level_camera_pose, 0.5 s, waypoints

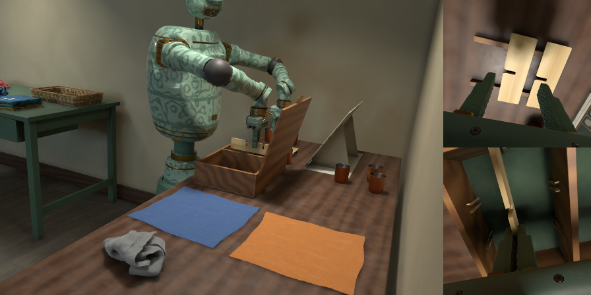R 164 407 1490, -1 100 0, -45 0 -89, 4. L 311 416 1782, 0 100 -1, 90 0 -44, 57. Base. Camera 516, 2 28 96, 100 -7 0
R541602623499600500455500411004 L578604695500600499590500456057 B500500500

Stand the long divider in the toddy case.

R541605622500600500455500411000
